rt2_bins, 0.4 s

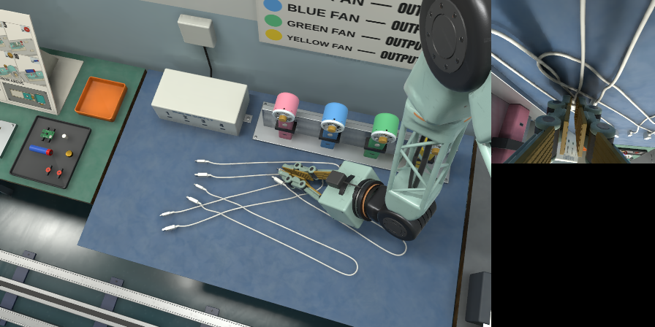R 527 -595 27, 74 -31 -60, 39 92 0, 7. Base. Camera 480 -255 1060, 15 -31 -94, -97 -21 -9

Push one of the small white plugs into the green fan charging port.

0 128 128 128 128 128 128 214 128 128 128
